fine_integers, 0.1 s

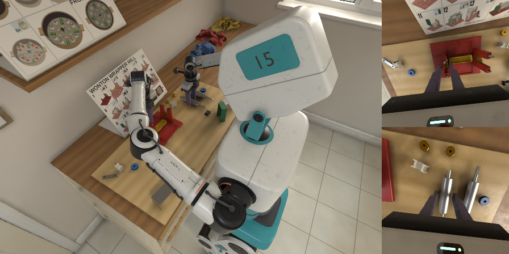R 513 -353 894, -1 -4 -100, 0 -100 4, 47. L 557 -23 993, 0 0 -100, 0 -100 0, 27. Base. Camera 32 453 1773, 33 -55 -77, -86 -52 0
51330,-35297,89437,31005,-71,-82,4661,55652,-2271,99342,-31372,8,-31,2653,0,0,0

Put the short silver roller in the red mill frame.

51330,-35297,89037,31005,-71,-82,2261,55670,-1330,102442,-31360,21,-12,2653,-3,-2,-2
